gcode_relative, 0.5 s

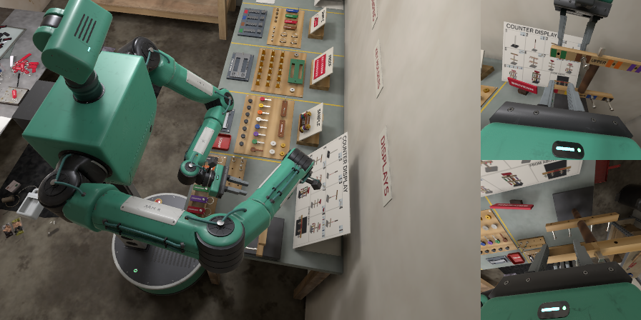R 585 -10 285, -21 0 -98, 1 -100 0, 50. L 472 5 243, 96 0 -27, 0 -100 0, 27. Base. Camera 538 -515 1299, -8 51 -85, 99 17 1

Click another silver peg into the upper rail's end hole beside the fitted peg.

T1 G91 G1 X0.4 Y0.4 Z-0.2
T2 G91 G1 X-10.5 Y54.1 Z-43.4 A0.0 B19.7 C-0.3 S26.5
